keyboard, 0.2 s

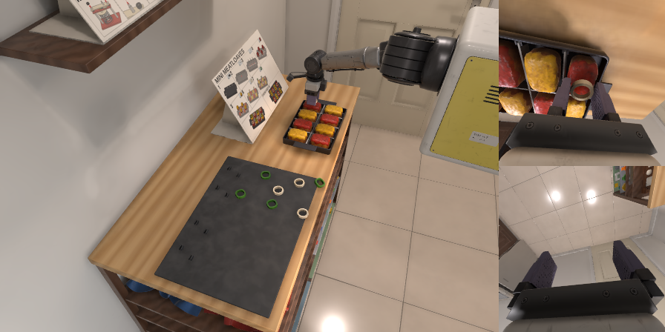R 801 472 1138, 0 100 0, -88 0 47, 94. L 222 922 1281, 0 100 1, 39 -1 92, 36. Base. Camera 992, -3 72 70, 100 5 0

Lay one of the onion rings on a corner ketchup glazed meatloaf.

L> f9 z11
